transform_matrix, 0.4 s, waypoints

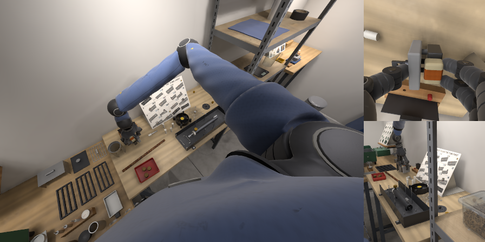R 645 127 924, 19 9 -98, -42 91 0, 46, tips 0 -33 176, 15 35 178, -15 36 178. Base. Head -24 55. Camera 126 -30 1727, 52 -23 -82, -41 -91 0
matrix: -0.887 -0.420 0.190 0.645 -0.411 0.908 0.086 0.127 -0.209 -0.002 -0.978 0.924; gripper: 0.046; thumb: 0.000 -0.033 0.176; index: 0.015 0.035 0.178; middle: -0.015 0.036 0.178
base: 0.000 0.000 0.000
head: -0.417 0.957

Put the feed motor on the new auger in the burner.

matrix: -0.919 -0.342 0.197 0.588 -0.336 0.940 0.065 -0.014 -0.208 -0.007 -0.978 0.955; gripper: 0.031; thumb: 0.000 -0.013 0.170; index: 0.015 0.018 0.174; middle: -0.015 0.019 0.174
